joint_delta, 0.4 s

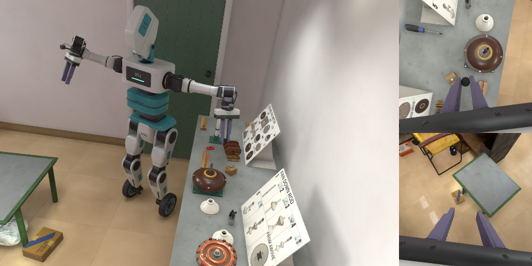R joints 110 71 -73 120 -89 107 -113, 424 -348 321, 39 -11 -91, -34 -94 -3, 56. L joints 95 106 -71 85 81 -101 20, 272 710 238, 17 17 -97, 70 -72 0, 21. Torso joints 397. Base. Camera 1588 1199 1024, -79 -39 -48, -49 86 11

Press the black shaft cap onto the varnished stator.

R502498501501501502503500 L501506499502502503497489 B527499447
